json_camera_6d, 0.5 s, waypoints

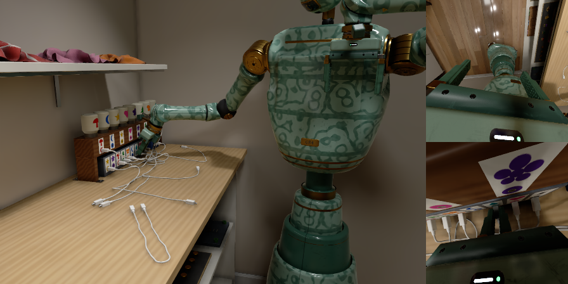R -328 43 1482, -50 81 31, 24 -21 95, 11. L 354 -137 837, 0 97 22, -83 -13 54, 110. Base. Camera 412, 0 -97 -22
{"right": {"position": [-0.328, 0.043, 1.482], "rotation": [-0.831, -0.550, 0.088, 0.242, -0.215, 0.946], "gripper": 0.011}, "left": {"position": [0.354, -0.137, 0.837], "rotation": [-0.555, 0.186, -0.811, -0.832, -0.126, 0.541], "gripper": 0.110}, "base": [0.000, 0.000, 0.000]}

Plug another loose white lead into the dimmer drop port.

{"right": {"position": [-0.326, 0.043, 1.482], "rotation": [-0.831, -0.549, 0.090, 0.243, -0.213, 0.946], "gripper": 0.026}, "left": {"position": [0.354, -0.136, 0.837], "rotation": [-0.555, 0.186, -0.811, -0.832, -0.126, 0.540], "gripper": 0.110}, "base": [0.000, 0.000, 0.000]}
